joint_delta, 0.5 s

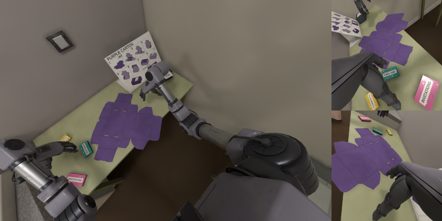R joints 33 6 89 30 -105 -46, 567 -256 926, -11 -13 -98, 56 81 -17, 96, tips 15 -12 123, 26 105 124, 5 106 125, -16 106 122, -40 102 103. L joints 44 10 72 28 -112 -76, 589 325 940, -3 31 -95, -16 94 31, 96, tips 15 12 123, 26 -105 124, 5 -106 125, -16 -106 122, -40 -102 103. Torso joints 468. Base. Head -43 64. Camera 205 -42 1560, 32 -30 -90, -69 -73 0

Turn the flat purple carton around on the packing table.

R505501507502489506500 L505501508503488506500 T453
